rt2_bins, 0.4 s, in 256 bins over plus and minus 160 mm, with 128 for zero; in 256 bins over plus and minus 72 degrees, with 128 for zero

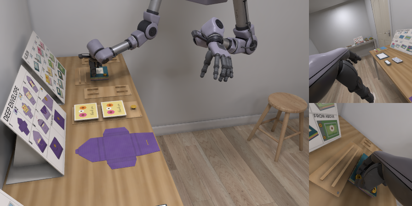R 417 -385 41, 0 -1 -100, -41 -91 1, 12, tips 15 31 125, 21 58 125, 5 57 126, -12 43 56, -28 40 51. L 329 401 300, 45 18 -87, -30 -89 -34, 96, tips 15 12 123, 26 -105 124, 5 -106 125, -16 -106 122, -40 -102 103. Base. Camera 1122 1032 752, -55 -66 -50, -78 63 3

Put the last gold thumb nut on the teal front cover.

0 128 128 127 129 127 76 255 129 129 127 128 128 128 128 127 127 128 128 128 128 128 128 128 128 128 128 128 128 0 128 128 128 128 128 128 128 128 128 128 128 128 128 128 128 128 128 128
